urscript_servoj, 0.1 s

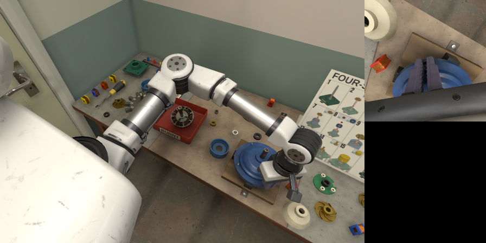R joints -5 103 94 106 78 83 40, 559 -362 872, -1 1 -100, -64 77 1, 7. Torso joints 573. Base. Camera 199 -266 1499, 54 34 -77, 53 -85 -1
servoj([-0.0830, 1.8007, 1.6356, 1.8579, 1.3564, 1.4544, 0.6913])
rq_move(238)
set_torso([0.573])
set_base([0.000, 0.000, 0.0000])

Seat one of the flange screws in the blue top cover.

servoj([-0.0838, 1.8059, 1.6290, 1.8566, 1.3498, 1.4595, 0.6926])
rq_move(242)
set_base([0.000, 0.000, 0.0001])
